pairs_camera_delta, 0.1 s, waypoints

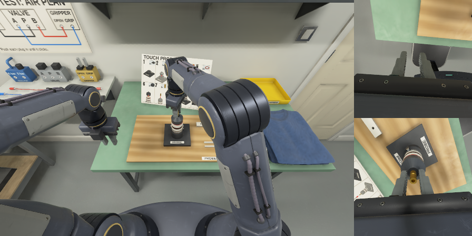R 0 -23 671, 0 66 75, -41 69 -60, 23. L -258 91 572, 0 66 75, 100 -1 0, 25. Base. Head 0 49. Camera 682, 0 -66 -76

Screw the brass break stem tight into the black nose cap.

R: position x=+0 y=-1 z=-1 rotation rx=+0.0 ry=-10.9 rz=-12.6 | L: position x=+1 y=+0 z=+0 rotation rx=+0.3 ry=-0.2 rz=+0.2 | base forward=+0 left=+1 turn_left=+0.0 | head pan=+0.1 tilt=+0.0
